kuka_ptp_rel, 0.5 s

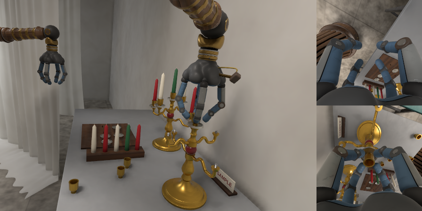R joints 78 84 -97 92 85 -83 -112, 624 -598 299, 0 2 -100, -59 81 2, 40, tips 0 -29 179, 29 0 178, 0 30 178, -29 0 179. L joints 84 66 -100 132 66 -98 -83, 471 359 259, 0 0 -100, 66 75 0, 59, tips 0 40 179, 39 0 179, 0 -39 179, -39 0 179. Torso joints 465. Camera 93 -936 468, 69 68 -24, 71 -69 11

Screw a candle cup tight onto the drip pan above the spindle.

R: PTP_REL {A1 -0.07, A2 -0.16, A3 0.13, A4 -0.09, A5 -0.09, A6 -0.17, A7 2.34}
R: GRIP(30.3)
R: SET_thumb({thumb_x 0.0, thumb_y 4.8, thumb_z 0.1})
R: SET_index({index_x -3.9, index_y 0.1, index_z 0.0})
R: SET_middle({middle_x 0.1, middle_y -4.5, middle_z 0.0})
R: SET_ring({ring_x 6.5, ring_y 0.0, ring_z -0.9})
L: GRIP(59.3)
